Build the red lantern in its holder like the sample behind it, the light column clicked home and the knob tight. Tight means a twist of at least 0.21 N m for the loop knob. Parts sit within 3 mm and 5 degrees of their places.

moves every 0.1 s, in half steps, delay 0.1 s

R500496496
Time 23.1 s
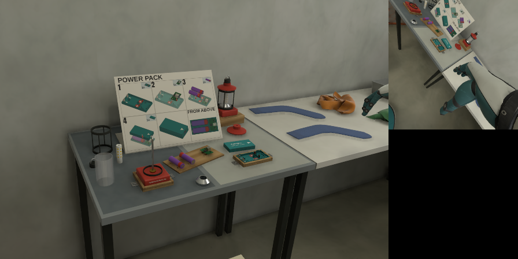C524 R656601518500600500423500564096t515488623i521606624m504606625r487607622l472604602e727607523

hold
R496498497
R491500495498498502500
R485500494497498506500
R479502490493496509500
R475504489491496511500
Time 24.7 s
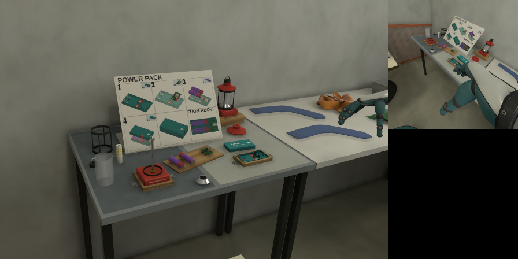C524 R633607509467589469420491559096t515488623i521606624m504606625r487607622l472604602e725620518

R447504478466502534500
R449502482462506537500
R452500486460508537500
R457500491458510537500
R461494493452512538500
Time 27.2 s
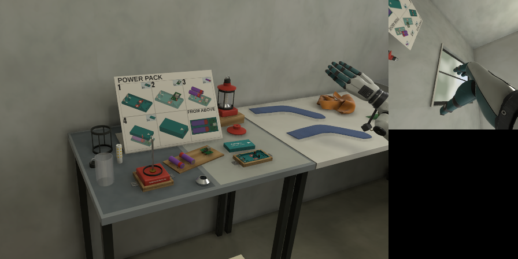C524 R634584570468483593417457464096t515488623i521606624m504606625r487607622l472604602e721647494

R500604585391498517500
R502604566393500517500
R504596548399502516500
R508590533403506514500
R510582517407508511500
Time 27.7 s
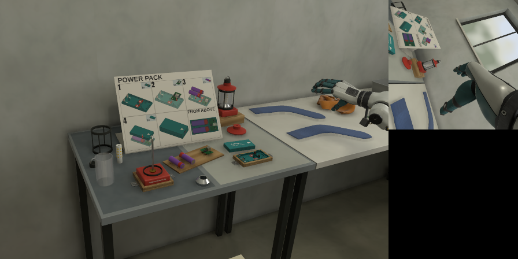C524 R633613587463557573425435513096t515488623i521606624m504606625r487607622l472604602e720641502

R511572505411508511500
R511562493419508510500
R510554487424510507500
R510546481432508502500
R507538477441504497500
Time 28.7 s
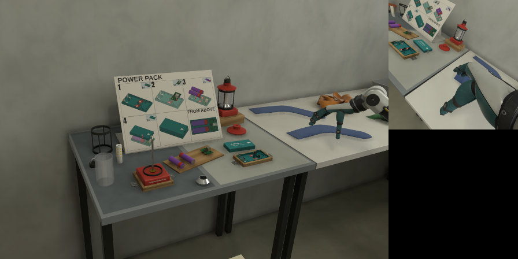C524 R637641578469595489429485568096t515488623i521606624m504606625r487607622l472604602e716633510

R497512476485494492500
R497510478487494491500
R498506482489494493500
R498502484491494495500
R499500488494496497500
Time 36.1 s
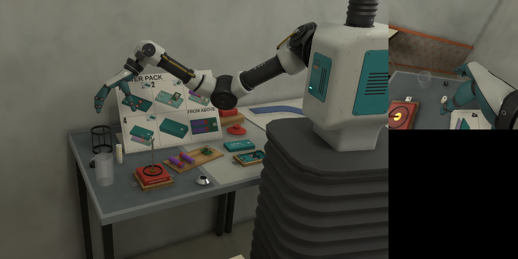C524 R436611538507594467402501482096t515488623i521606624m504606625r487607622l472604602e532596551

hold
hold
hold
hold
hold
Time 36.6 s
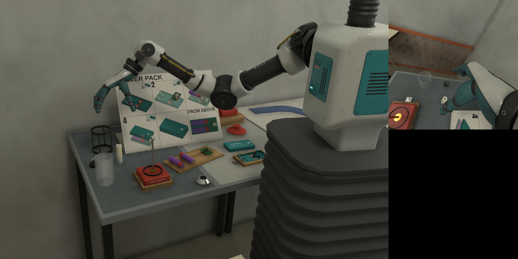C524 R436611538507594467402500482096t515488623i521606624m504606625r487607622l472604602e531596551

hold
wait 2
Ri499500500m500493500r500499500
Ri497500500m500467494r500480501l501492504
Ri495500500m501444473r501448487l503463506
R502496498i495500500m502448456r502436457l507439486
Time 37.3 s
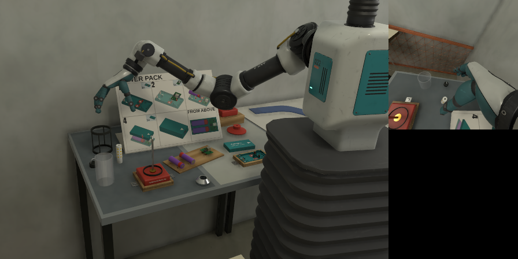C524 R436611538506594467402500482096t515488623i520606624m504596625r487602622l472603603e531596551

Rm502470460r502456447l507444457
Rm501491477r502484459l505472452
Rm501498492r501498485l501496470
Rm500499494r500500498l500501493
Rm500500496r500500498l500500498
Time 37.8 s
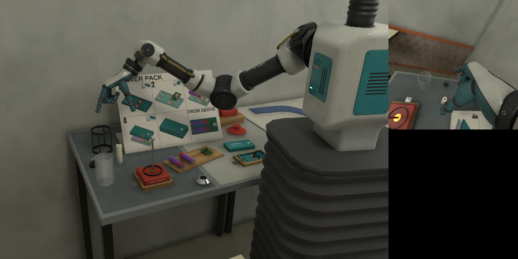C524 R436611538506594467402500482072t515488623i515605624m506544579r490540569l479539562e531596551

Rr500500498
R504500498t500505502i500490502r500501497l500500498
R504524502t500512502i500483502
R504554503t500511501i500484501
R503586508500502500500t500512500i500488500
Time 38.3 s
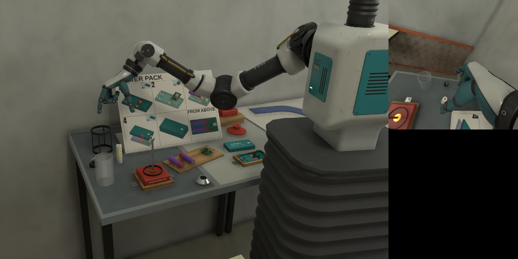C524 R436612538506594467402500482063t515492624i515596626m506544575r490540567l479539560e531596551

R503600508t500509500i500489500
R503594506t500511500i500489500
R504572502t500512500i500495500
R504540500t500510500i500496500
R502512498t500502500i500495500
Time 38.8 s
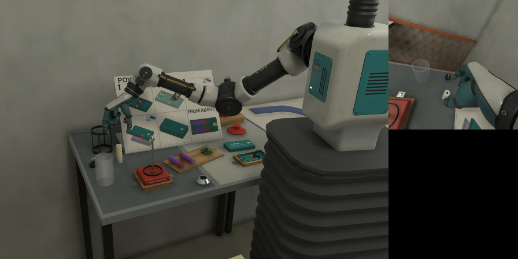C524 R436633540506594466402501483036t515510625i515578626m506544575r490540566l479539560e535602549

Rt501513498i502480496m500500497r500500498l500501498
R502496498t500503500i500499500m500500499r500500499l500500499
Rt501514498i501491498m500500499r500500498l500500499
Rt499497501i499511502m500500502r500500501l500500501
hold
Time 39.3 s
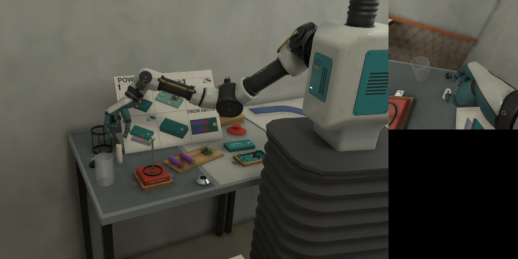C524 R436636540506594466401500483021t516521624i516570625m506544573r490540565l479539559e536602549

R504506498t499493501m500500501
R504528498
R504546498
R504550500
R502540498
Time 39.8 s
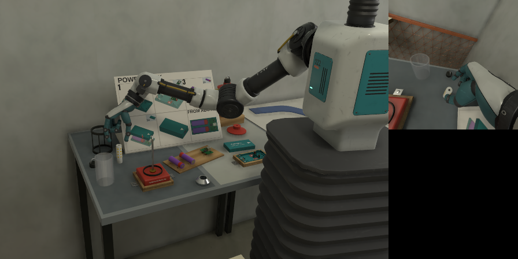C524 R437641540506594466402500483028t515517625i515576626m506544574r490540566l478539559e536603548

R504528498
R502516498
hold
hold
hold
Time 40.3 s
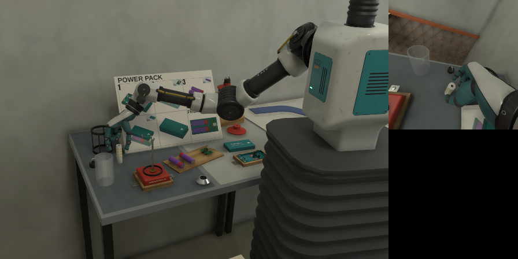C524 R437648540506594466402500483028t515517625i515576626m506544574r490540566l478539559e536604546

Rt500507500i500494500
hold
Ri500494500
Rt500505500i500494500
Rt500505500i500494500
Rt500505500i500494500
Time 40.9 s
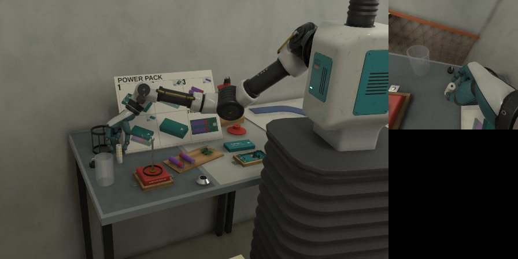C524 R437648540506594466401500483017t515524625i516570626m506543574r490540566l478539559e536604546

Rt500505500i500493500
Rt500505500i500493500
Rt500505500i500493500
Rt500502499i500497499
Rt500507498i501493498m500500499r500500499l501500499
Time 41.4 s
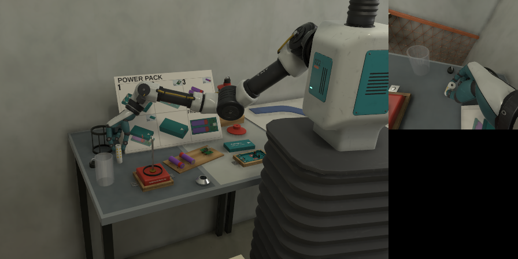C524 R437648540506594466401500483008t515530625i515561626m506543574r490540566l478539559e536604546

Rt501511496i502490496m500500497r500500497l501500497
Rt501513496i502488496
R504494498m500500497r500500497
R504488498t501513496i502488496m500500497r500500497l500500498
R504470498m500500497l500500498
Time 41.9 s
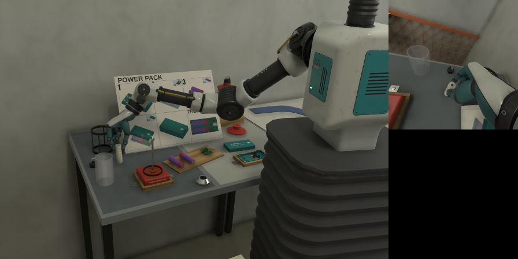C524 R437648540506594466401500483006t515531624i516560626m506544571r490540563l479539557e536604546

R503446494t501512497m500500497r500500497l500500498
R510418479500496500500m500500497r500500497l501501498
R520402461500492500500
R532396444500490500500m500500497r500501497l500501498
R543400434502492500500
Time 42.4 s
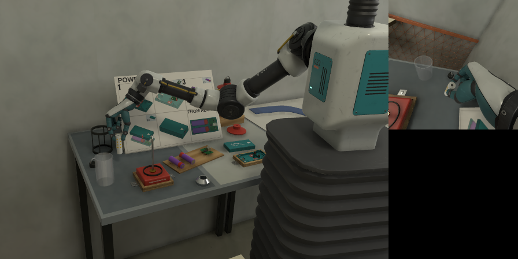C524 R438635537507594467402500481006t515531624i516560626m506544567r490540559l479540554e537604548

R552406431502492500500m500500497l500500498
R560412430500494500500
R569416433498494498500m500501498r499501499l500501499
R575420439
R586428443
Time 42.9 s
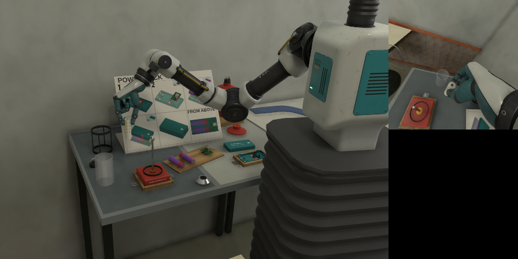C524 R450613521508594468403500476006t515531624i516560626m507544564r490541557l479541551e540606548

R589440449r500502499
R578472462
R557498475498498498500
R531510486
R513504494
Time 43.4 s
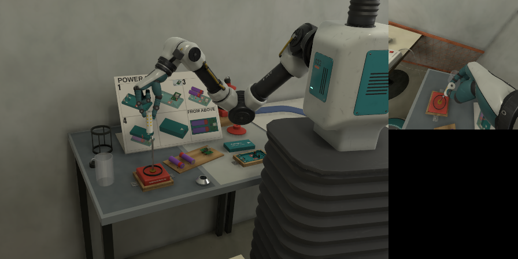C524 R469603512508594468403500475006t515531624i516560626m507545563r490543556l478542551e547610550

hold
hold
hold
hold
hold
R500498496
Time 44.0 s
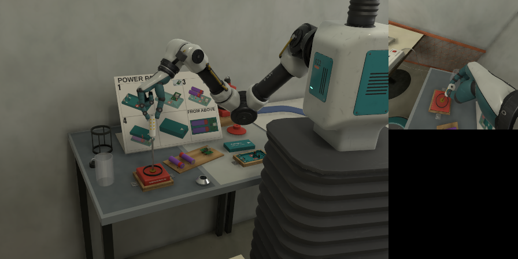C524 R470604511509594467403500474006t515531624i516560626m507545563r490543556l478542551e548610551

hold
hold
hold
R503500496498500500500
R505502495496500500500
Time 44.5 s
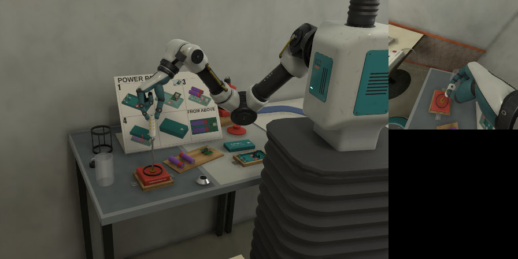C524 R470604511509594467403500474006t515531624i516560626m507545563r490543556l478542551e548610551

R503506496
R502510498
R502514498
R502516498
R502516498
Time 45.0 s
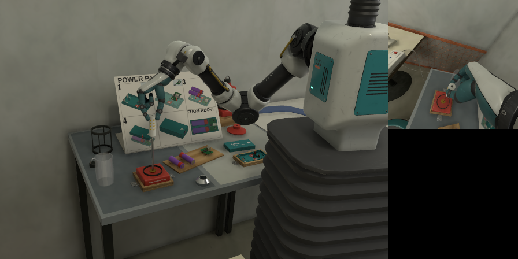C524 R470605510508593465403499474006t516531624i516559625m507545563r490543556l478542551e549610552

R500516500
hold
hold
hold
R502514498
hold
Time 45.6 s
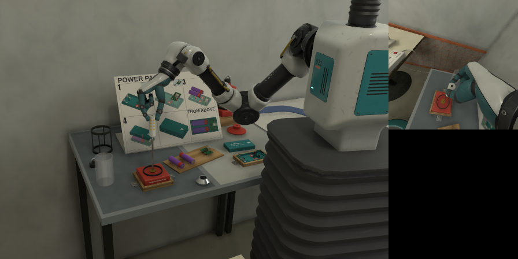C524 R470605511508593465403499474006t517531624i516559625m507545563r490543556l478542551e550610552

R502508498
R502496498
R500492498
R500494498
hold
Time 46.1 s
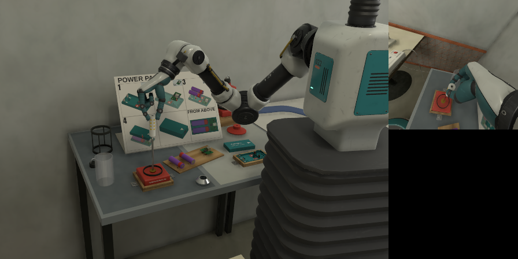C524 R470604511509593465403500474006t516531624i516559625m507545563r490543556l478542551e549610552

hold
R504498498498500500500
R502498500494500501500
R502500500492500499500
R502502500494500499500
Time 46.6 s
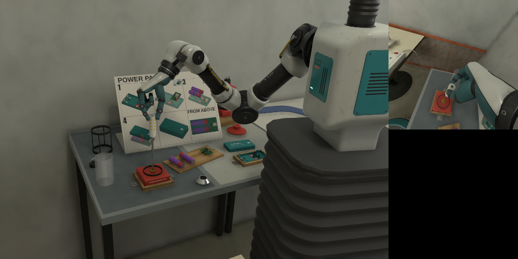C524 R470604511509593464403499474006t515531624i516559625m507545563r490543556l478542551e550610554

R502506498
R502508498498500500500
R502508498
R502508498
hold
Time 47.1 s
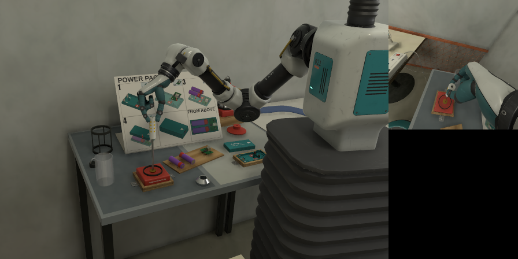C524 R470606511510591460403499474006t515531624i516559625m507545563r490543556l478542551e552609556

hold
hold
R500500498
R500504498502500500500
R500514498
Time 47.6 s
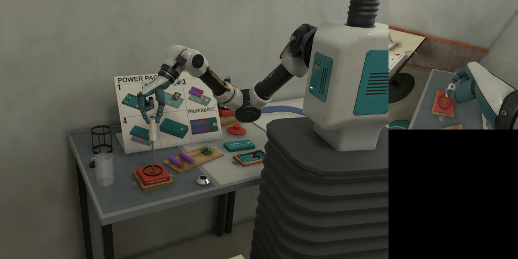C524 R470607511510591461403499474006t515531624i516559625m507545563r490543556l478542551e552610556

R502526498
R502548498
R502566498
R502574498
R502576498
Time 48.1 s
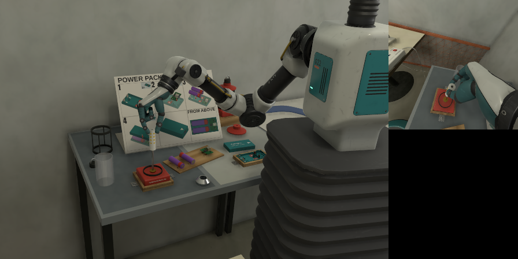C524 R470618511510592461403500474006t515531624i516559625m507545563r490543556l478542551e556613553

R502574498
R502572498
R502554498
R502532498
R502512500
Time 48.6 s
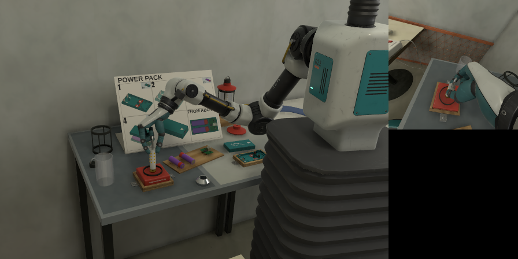C524 R470635511510592461403500474006t515531624i516559625m507545563r490543556l478542551e563618548

hold
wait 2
R500500498t501507498i501495498
Rt501500500i500499500
R502496498t500498500i500502500
R502492498t499496500i499504500
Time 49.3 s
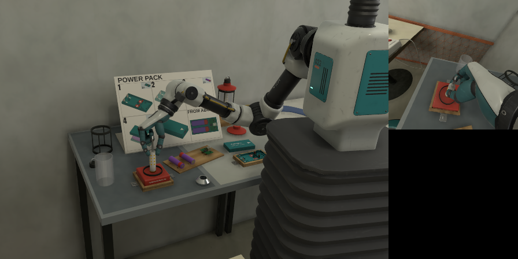C524 R470636511510592461403499474007t516531625i516560625m507545563r490543556l478542551e564619548

R502482498t499493500i499509500m500500502r500499502l500499501
R500472498i499509500m500501504r500498505l500500503
R492472499t500497500i500505500m500500505r500499504l500499503
R486480500i500501500m500498508r500498506l501498506
R482492498m500497505r500499505
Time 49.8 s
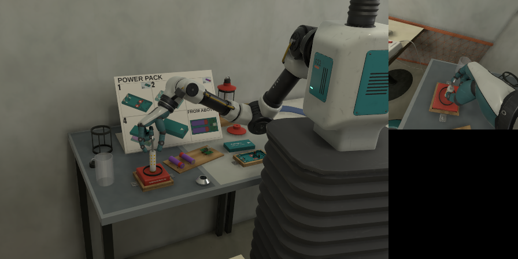C524 R470632511510592461403499474019t515523625i515570626m507545566r490542560l478541554e562618549

R481498494m500498504
R489506495m500500502r500500502l500500502
R496510497t500501500r500500502
R500516498m500501502l500500501
R502520498
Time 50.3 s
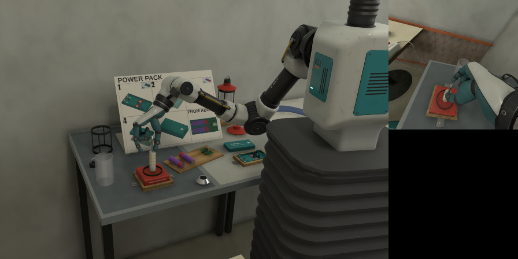C524 R467633511510592461403500474019t515522625i516569626m507543573r490541565l478539559e559618546

R502524498t498503499
R502528496t497503500
Rt496503500
R499524494t495503500
Rt494503500
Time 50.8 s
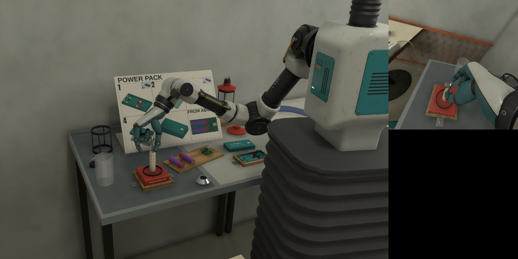C524 R467633511510592461403499474018t519523624i516569626m507543574r490541566l478539559e559618546

Rt493503500
hold
R501510494t492489501i500513500
R501484494t491481500i500519500
R499452494t491478500
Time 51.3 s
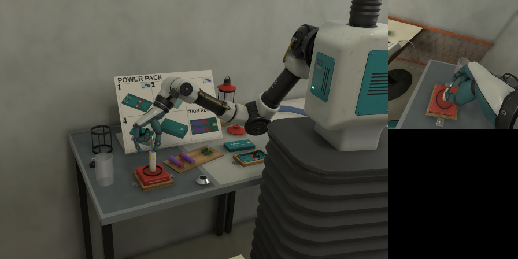C524 R467633511511592461403500474023t517522624i515575626m507544574r490541566l478539559e559618546

R500416496t496483499
R504400498t503496500
R504394498t505502500
R516408484498494500500t505504500
R537428459498482498500
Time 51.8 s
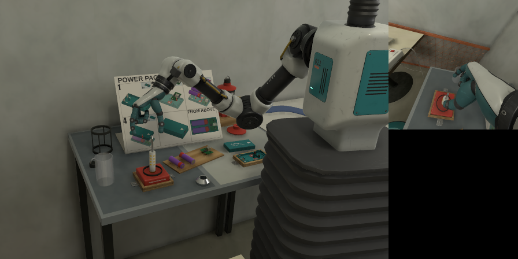C524 R466614510510592461403499474047t513504624i515588626m507544574r490541566l478539559e553613550

R563466438496474498500
R580504432496472498500
R592538443496476497500
R596556458496480497500
R596566478496484497500
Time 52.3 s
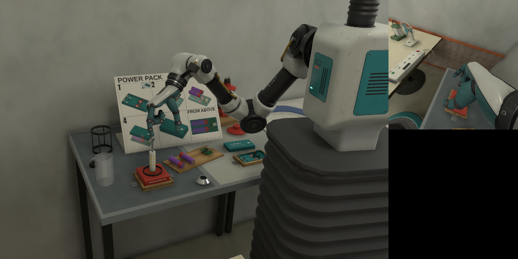C524 R484612498518590461410500456045t515506624i515588626m507544574r490541566l478539559e556616547

R595572499496488498500
R589576520496492497500
R581578537496496497500
R570580548494500497500
R559582551494502497500
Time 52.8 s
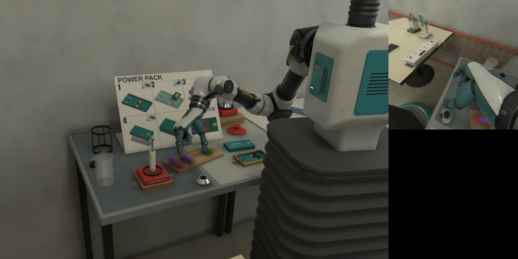C524 R505631502523589460413500450045t515506624i515588626m507544574r490541566l478539559e581613564

R542582545496502497500
R524572531
R510550515498500498500
R502524504
R498506498
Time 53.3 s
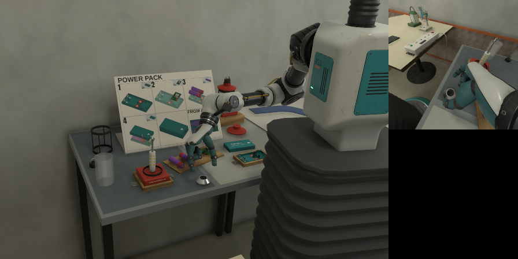C524 R513647510525587457413500450045t515506624i515588626m507544574r490541566l478539559e594600578

hold
hold
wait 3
R498498496
hold
hold
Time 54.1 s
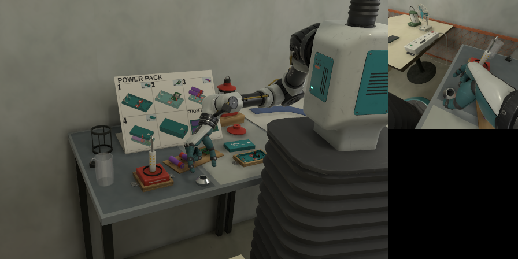C524 R512647510525587457413500450045t515506624i515588626m507544574r490541566l478539559e594601578

hold
R498522498
R498544498
R500554498
R502548498
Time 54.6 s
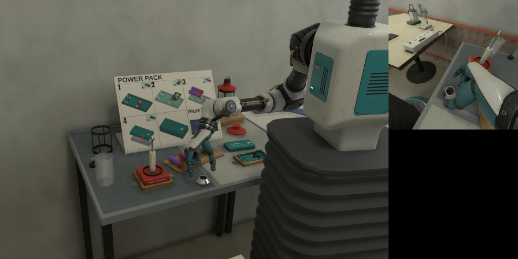C524 R512653510525586456413500450045t515506624i515588626m507544574r490541566l478539559e595605574

R500536498
R500524498
R500512498
R500504498
hold
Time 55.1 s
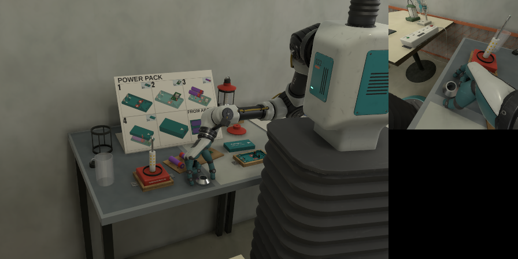C524 R512660510525586456413500450046t515505624i515588626m507544574r490541566l478539559e597610567

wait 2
Rt500505500i500496500
hold
Rt500505500i500496500
Rt499505500i499496500
Rt499505500i499496500
Ri499495500
